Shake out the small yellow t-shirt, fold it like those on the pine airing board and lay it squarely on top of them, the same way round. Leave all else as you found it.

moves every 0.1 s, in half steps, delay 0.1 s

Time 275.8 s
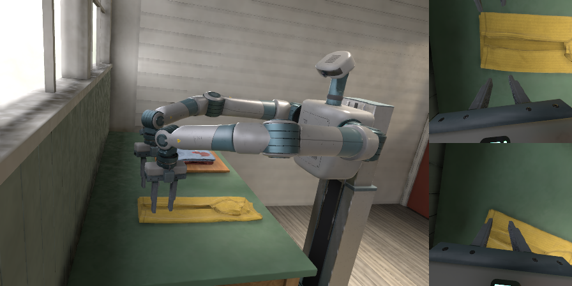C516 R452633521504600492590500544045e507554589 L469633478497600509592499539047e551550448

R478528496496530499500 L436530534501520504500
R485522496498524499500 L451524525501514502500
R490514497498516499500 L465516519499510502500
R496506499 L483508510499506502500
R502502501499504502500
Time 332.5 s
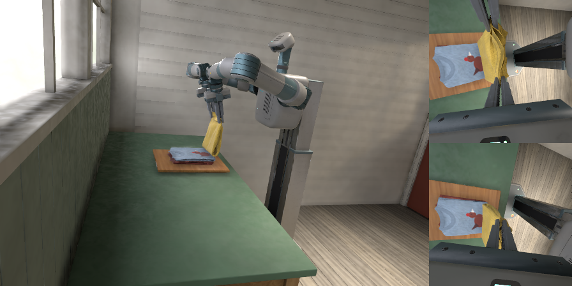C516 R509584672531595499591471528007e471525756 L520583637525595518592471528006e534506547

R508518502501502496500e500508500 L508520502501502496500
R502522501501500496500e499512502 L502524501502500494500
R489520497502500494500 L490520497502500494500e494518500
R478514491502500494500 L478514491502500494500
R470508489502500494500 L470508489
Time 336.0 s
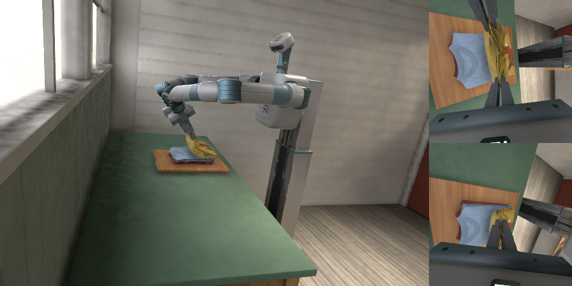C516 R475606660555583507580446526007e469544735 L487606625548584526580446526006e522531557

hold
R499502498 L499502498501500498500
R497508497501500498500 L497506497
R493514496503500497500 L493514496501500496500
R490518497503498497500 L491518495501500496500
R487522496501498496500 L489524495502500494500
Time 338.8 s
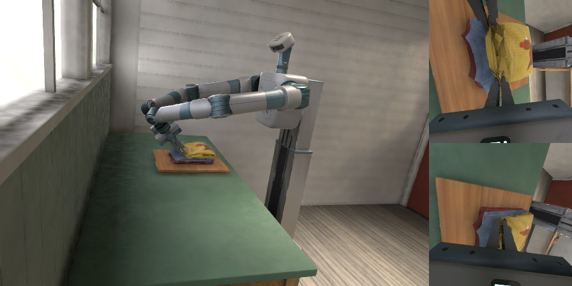C516 R464628656564576511573436524007e472557715 L477628621558576530572435524006e514550572

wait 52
R503498503
R503496503 L504498499
R505494504498500499500 L504496499
R507492504 L506494500
R510494503
R511496503 L510496503
R513498504 L511498503
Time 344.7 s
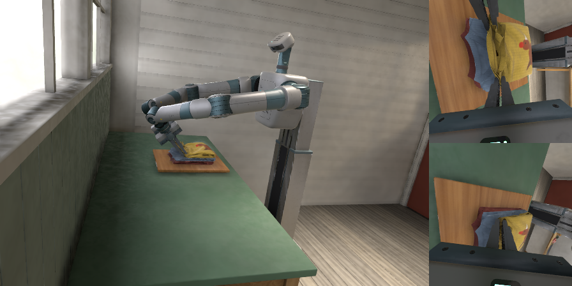C516 R465627656564576510572436525007e472557717 L477628621557576530573436524006e515550571

R515498505 L511498503
R515498505 L511500503
R515498505 L511500503
R513498504 L512500502
hold
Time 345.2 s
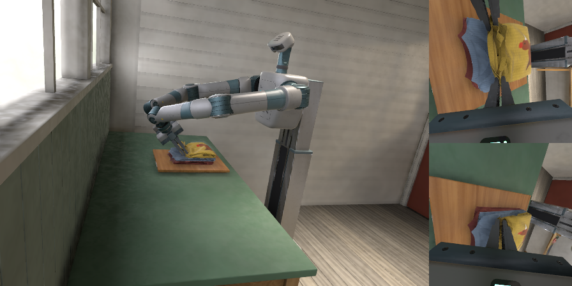C516 R468627657564576511573436525007e471557719 L479627622557576530573436524006e515549569

hold
hold
hold
R508492502499500504507 L510492503499500504510
R513486504497500510521 L513486504497500510522
R515482505495500515500 L517480505495500517500
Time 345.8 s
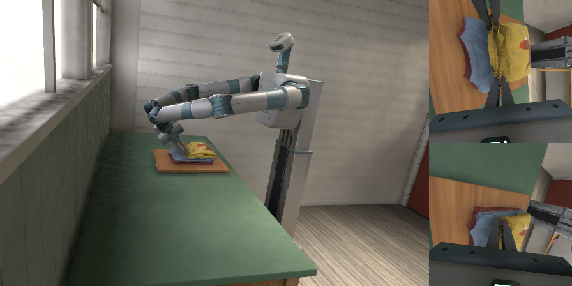C516 R469627657563577510573437525027e471556722 L480627622556577530573437525023e517548567

R515480505491500522508 L515478507493500523508e513458464
R511480503489500528500e492470554 L511480503489500528500
R507482504488500534500e493464558 L508482502488500532503
R506486502488502534500 L504486501490500534500
R502488501488502532500 L502490501490500534500
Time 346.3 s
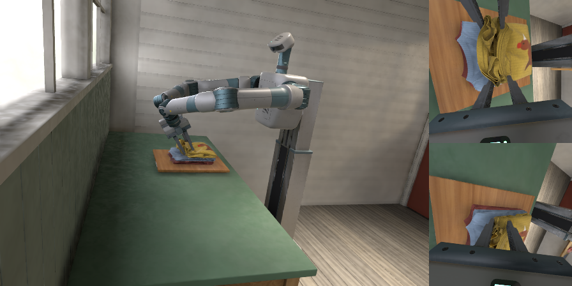C516 R471623658547588505584454528036e469549735 L482623623540588524584454528039e521537557

R502494501489500528500 L502494501491500531500
R502496501491500524503 L502496501492500525500
L502496501
R502498501498500508500
R502498501499500502497
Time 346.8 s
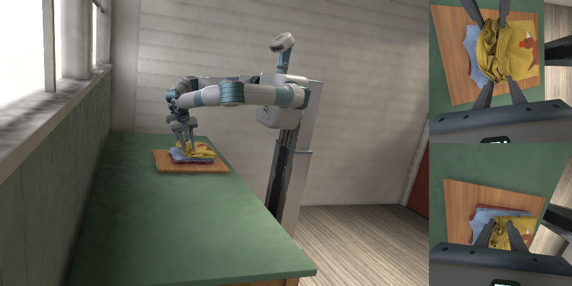C516 R471622658530595498591472531039e469546741 L482622623523595519591472530039e524533553

hold
hold
hold
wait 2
L502500501499500502500
R502500501500500500503
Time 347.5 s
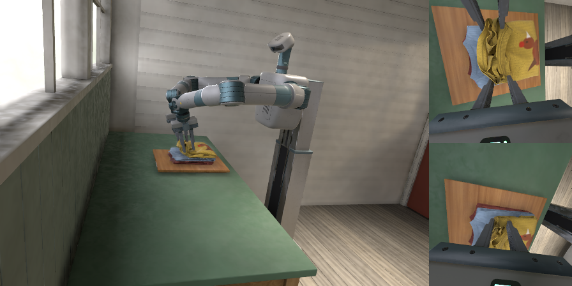C516 R471622658529596498591472531036e469546741 L482623623523596519591472530039e524533553

hold
hold
R502498499500500500497
hold
hold
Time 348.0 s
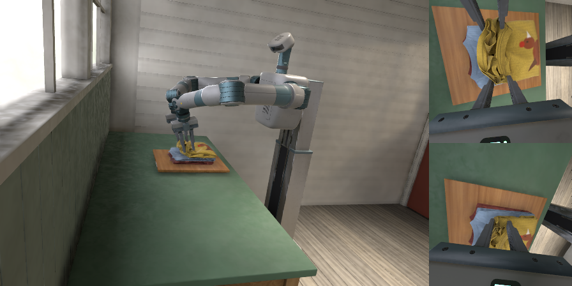C516 R471623658530596498591472531036e469547741 L482623623522596519591473530039e524533552

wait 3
R502498501500500500503
hold
hold
R502498501500500500497
hold
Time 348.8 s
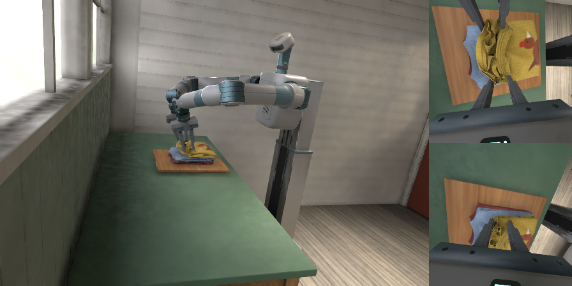C516 R471623658530595498591472531038e469547741 L482623623522596519591473530039e524533553

hold
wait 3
R502498501500500500503
hold
hold
R502498501499500502497
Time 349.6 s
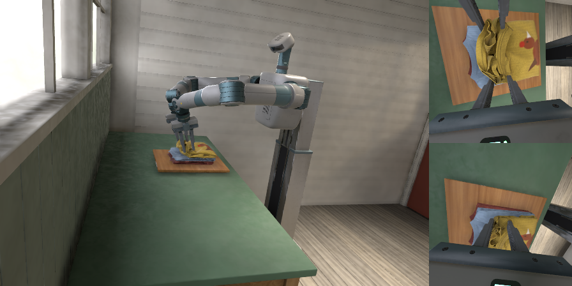C516 R471623658530595498591472531039e469547741 L482623623522596519591473530039e524533552

hold
hold
hold
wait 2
R504498501500500500503
hold
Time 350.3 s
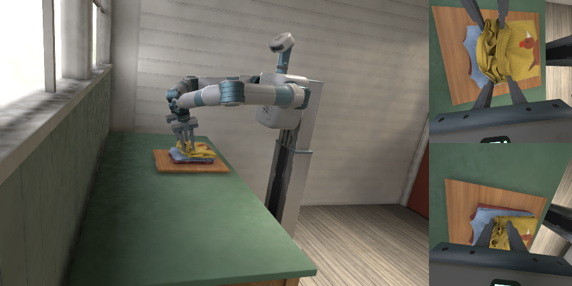C516 R471623658529596498591473531038e469546741 L482623623522596519591473530039e524533552

R502498501500500500497
R502498501
hold
hold
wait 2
R502498501500500500503
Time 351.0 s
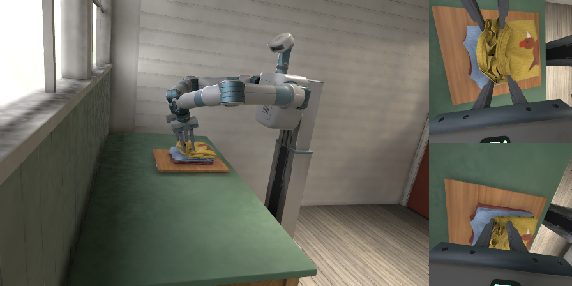C516 R471622658529596498591473531036e469546741 L482623623522596519591473530039e524533552

R502498501500500500509 L502498501500500500507
R504496501 L502496501
R508492500499500502514 L502492501499500502514
R513488500496500505500 L503486503500500506500
R519484499496500507514 L503482505499500510513
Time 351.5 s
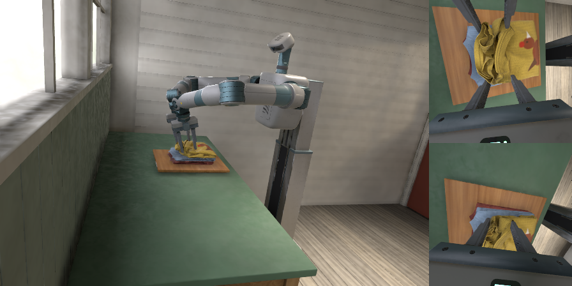C516 R472621658528596497592474531072e469546742 L482621623521596518592474531072e525532552

R521484500493500508500 L503484505500498513500
R523486499492502512508 L503488505500498515508
R521492500491502516500 L503494505499500518500
R521498498490500520507 L504498507496500522507e510484488
R519502499489500522500 L507502506495500524500
